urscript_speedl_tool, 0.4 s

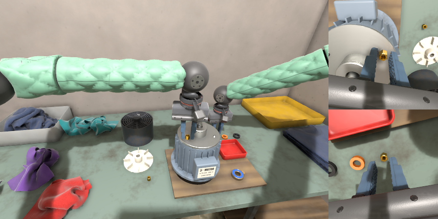R 268 517 659, 0 100 0, -99 0 -14, 23. L 81 357 436, 0 100 0, -99 0 11, 21. Camera 567, 0 50 86, 100 0 0

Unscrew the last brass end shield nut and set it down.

speedl(in_tool([0.000, 0.000, 0.000, 0.00, 0.00, 0.00]), a=5) # right
rq_move(202) # right
speedl(in_tool([0.001, 0.000, 0.002, 0.00, 0.00, 2.07]), a=5) # left
rq_move(206) # left
